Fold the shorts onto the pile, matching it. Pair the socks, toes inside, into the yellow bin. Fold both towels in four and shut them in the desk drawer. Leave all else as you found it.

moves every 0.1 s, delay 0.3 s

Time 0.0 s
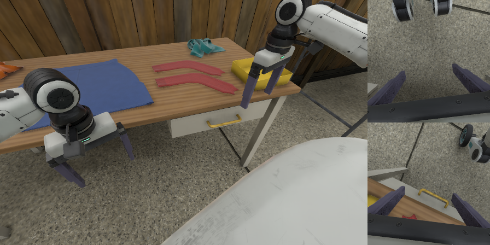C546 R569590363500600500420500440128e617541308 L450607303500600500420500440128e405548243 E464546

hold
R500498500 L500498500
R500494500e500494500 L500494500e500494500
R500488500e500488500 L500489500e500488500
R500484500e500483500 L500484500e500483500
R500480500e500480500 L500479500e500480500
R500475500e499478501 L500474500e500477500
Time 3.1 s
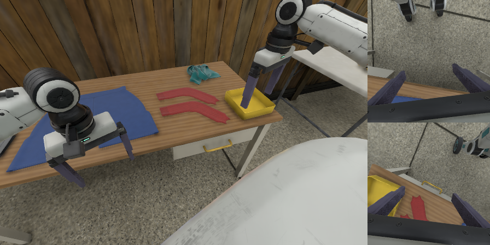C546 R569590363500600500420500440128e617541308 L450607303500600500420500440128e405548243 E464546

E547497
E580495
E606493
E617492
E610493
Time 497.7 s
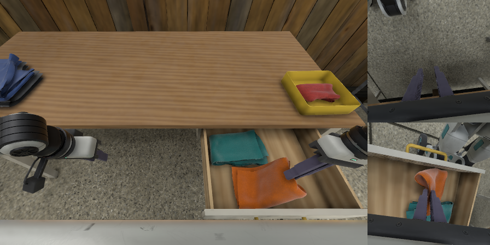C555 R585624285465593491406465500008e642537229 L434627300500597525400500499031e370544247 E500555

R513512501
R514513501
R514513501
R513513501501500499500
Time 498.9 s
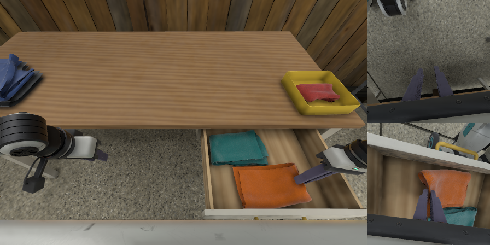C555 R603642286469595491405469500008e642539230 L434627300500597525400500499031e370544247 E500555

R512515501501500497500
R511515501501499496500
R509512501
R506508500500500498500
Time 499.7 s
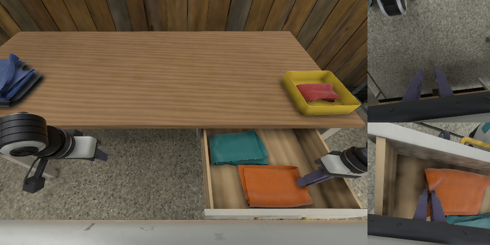C555 R611653287475596493403475499008e642542233 L434627300500597525400500499031e370544247 E500555

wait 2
R501501500500500499504
R503502500500500499516
R504501500500500499500
R504500500500500498520
R506499500500500497500
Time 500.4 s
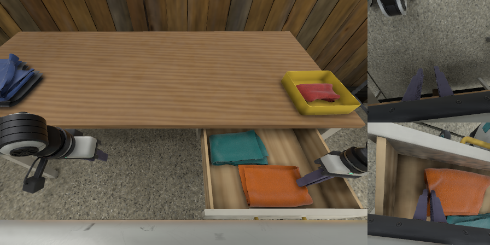C555 R612653287475597493403475499008e642542234 L434627300500597525400500499031e370544247 E500555

R506497500
R505492500501500497500
R504486500502500497500
R503479500502500498500
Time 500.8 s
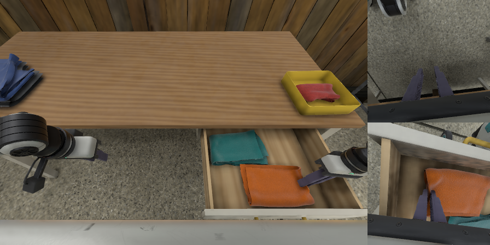C555 R614653287477597493403477500008e642542233 L434627300500597525400500499031e370544247 E500555

R502476500502500498500
R500480500
R500484499501500500497
R500483499502500501500
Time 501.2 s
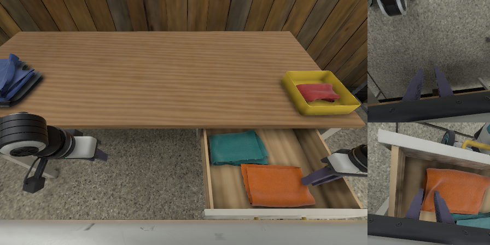C555 R616647287481598495402481499028e642539230 L434627300500597525400500499031e370544247 E500555

R500479497503500501494
R499477494503500501500
R500478493503500501496e498489480
R500479491504500501500e497490475
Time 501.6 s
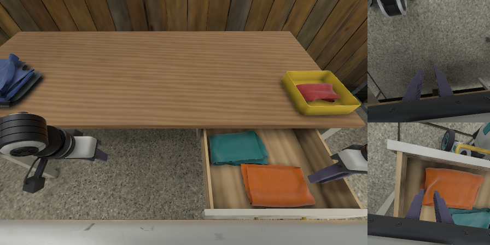C555 R616640287482598497402482499027e642534225 L434627300500597525400500499031e370544247 E500555

R499481487505501501495e495487471
R499485484506501502500e492483471
R499488482507500502497e490482468
R499490481507501502500
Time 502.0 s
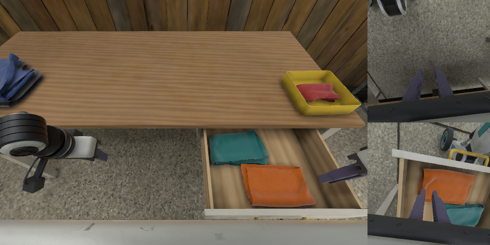C555 R616629283481598504402481498018e642529215 L434627300500597525400500499031e370544247 E500555

R499493481507501502500
R499497483505500502500
R499497488503500502500
R500499493
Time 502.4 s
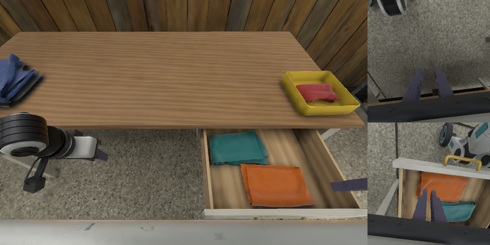C555 R616623276478597514402479497010e637522201 L434628301500597525400500499031e370544248 E500555

R500500498500500500503
hold
hold
hold
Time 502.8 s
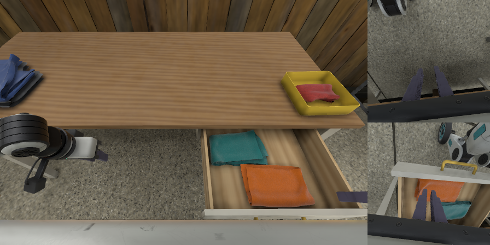C555 R615622270476595520403476496010e633518193 L434628300500597525400500499031e370544248 E500555

R500500500500500500503
R500500500500500500496
hold
hold
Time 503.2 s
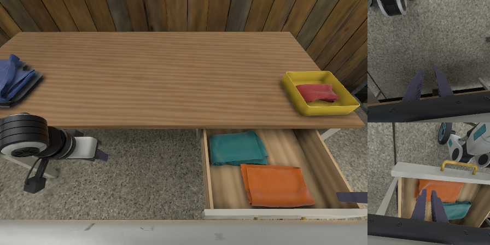C555 R615622270476595519403477496013e633518193 L434628300500597525400500499031e370544247 E500555

hold
R500500495502500500500
R500500490503500500500
R500500485505501501500
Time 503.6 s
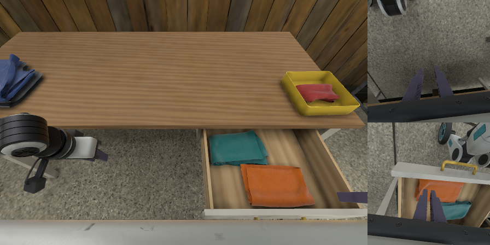C555 R615622270476595519403477496008e633518193 L434628300500597525400500499031e370544247 E500555

R499501481506501501497
R499502479507501501500
R499504479508501501500
R498506481509501500500
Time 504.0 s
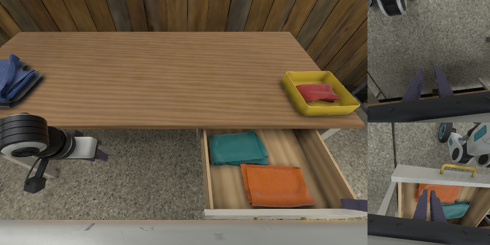C555 R615622265476594525403476495008e630516188 L434628300500597525400500499031e370544247 E500555

R498508483509501499500
R498513486508501499500e486504485
R498517489507501498500e494501495
R498520493506501497500e499505498
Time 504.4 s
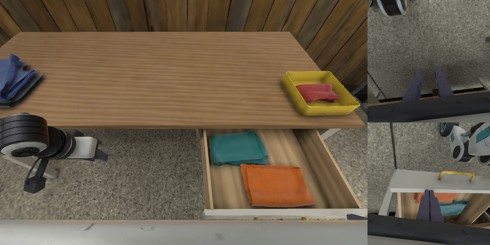C555 R614625256476589538403477494001e621516175 L434628300500597525400500499031e370544247 E500555

R498521496506502498500e503510500
R498521500505502498500
R498520504504501497500
R498516505503501497500
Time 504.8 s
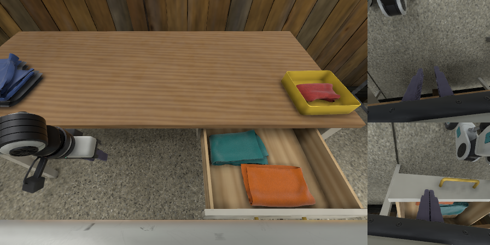C555 R613632252479585548402480493001e617518170 L434627301500597525400500499031e370544247 E500555

R499511505502501498500
R500506503501500499500
hold
hold
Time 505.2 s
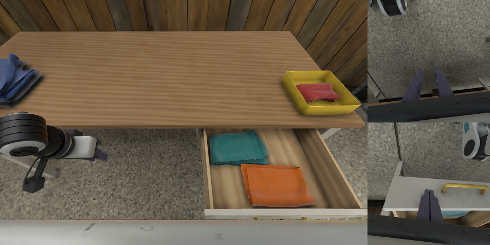C555 R612640254484583554401484494001e620524171 L434627301500597525400500499031e370544247 E500555

hold
R499501505501500500500
R498501510
R500501515501501499500
R500501519501501499500
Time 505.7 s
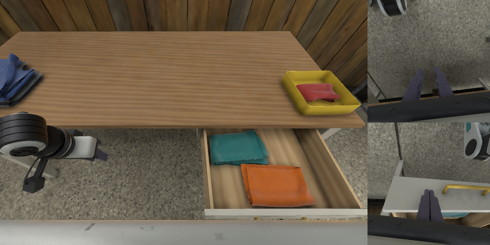C555 R613641254484583554401485494001e621525172 L434627300500597525400500499031e370544247 E500555

R500500523501500499500
R500500525501500499500
R500500525
R500500525501500499500
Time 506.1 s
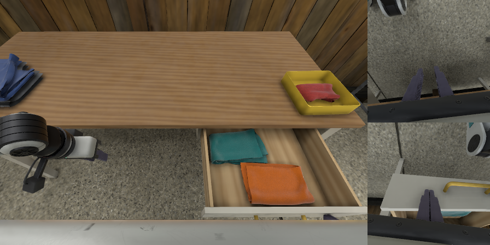C555 R612641260485582555401486495001e628523182 L434627301500597525400500499031e370544248 E500555

R500500525
R499500525501500499500
R499500525
R499499525501500499500
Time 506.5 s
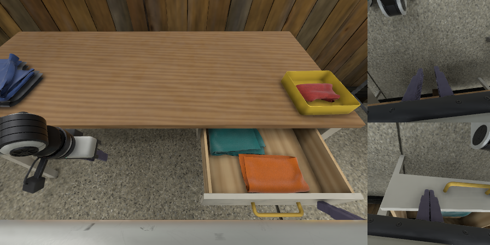C555 R612641269486582556401487495000e636520200 L434627301500597525400500499031e370544248 E500555

R500499525
R500499525501500499500
R499499525
R499499525501500499500
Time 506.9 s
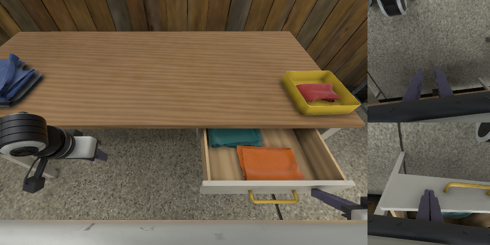C555 R612642279488582556401488495001e639520211 L434627301500597525400500499031e370544247 E500555

R499499525
R499499524501500499500
R500498523
R500498522
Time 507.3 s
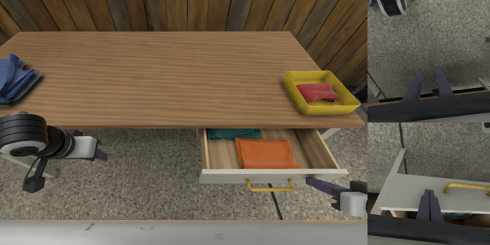C555 R612642288489582556401490496001e641522218 L434627301500597525400500499031e370544247 E500555

R500498523501500499500
R500498523
R500498524
R501498525502500499500
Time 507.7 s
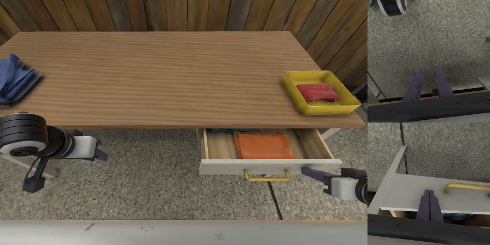C555 R612642297490583555401490496001e641523224 L434627301500597525400500499031e370544247 E500555

R500498525
R500497525501500499500
R500497526501500499500
R500497526
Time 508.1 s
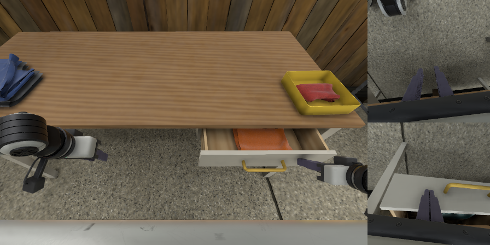C555 R612642305491583555400491496000e641522236 L434627301500597525400500499031e370544247 E500555

R500498526502500498500
R500498526
R500498524e489495525
R500498519
